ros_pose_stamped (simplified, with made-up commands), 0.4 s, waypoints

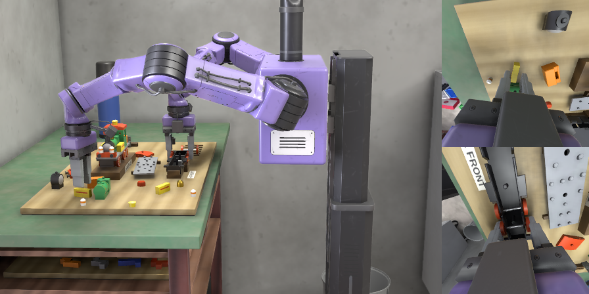R 384 -141 49, 0 0 -100, 100 4 0, 55. L 585 184 63, 0 0 -100, -23 -97 0, 23. Base. Camera 53 1684 526, 11 -96 -24, -99 -11 -2
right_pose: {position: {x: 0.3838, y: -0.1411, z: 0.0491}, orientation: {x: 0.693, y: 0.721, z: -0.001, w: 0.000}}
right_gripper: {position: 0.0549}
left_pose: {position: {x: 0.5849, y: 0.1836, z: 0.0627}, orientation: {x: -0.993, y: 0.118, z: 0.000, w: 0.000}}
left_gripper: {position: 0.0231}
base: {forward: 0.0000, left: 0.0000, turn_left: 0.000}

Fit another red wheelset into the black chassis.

right_pose: {position: {x: 0.3838, y: -0.1411, z: 0.0391}, orientation: {x: 0.693, y: 0.721, z: -0.004, w: 0.002}}
right_gripper: {position: 0.0450}
left_pose: {position: {x: 0.5847, y: 0.1827, z: 0.0635}, orientation: {x: -0.993, y: 0.121, z: -0.001, w: 0.000}}
base: {forward: 0.0002, left: 0.0000, turn_left: 0.000}
